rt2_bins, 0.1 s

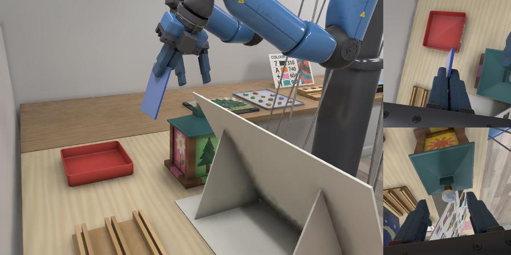R 413 36 257, -7 44 -90, -99 -17 0, 60. L 517 112 298, 40 -33 -86, -92 -19 -35, 7. Base. Camera 668 826 442, -28 -89 -36, -96 29 3

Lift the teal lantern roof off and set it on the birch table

0 128 128 128 128 128 128 92 128 127 129 128 127 129 254 128 128 128
